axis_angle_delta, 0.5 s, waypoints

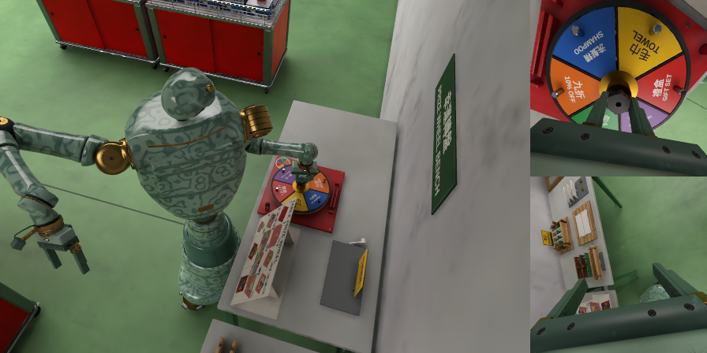R 320 -421 505, 54 2 -84, -57 -73 -38, 110. L 23 474 105, -1 0 -100, -38 -93 0, 34. Base. Camera 881 -64 1501, -54 22 -81, 35 94 2

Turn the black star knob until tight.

right position: 0.0 0.1 -0.1
left position: 0.1 0.0 -0.1; rotation: 0.00 -0.01 -1.00 52.2; gripper: 2.5
base: 0.0 0.0 0.0
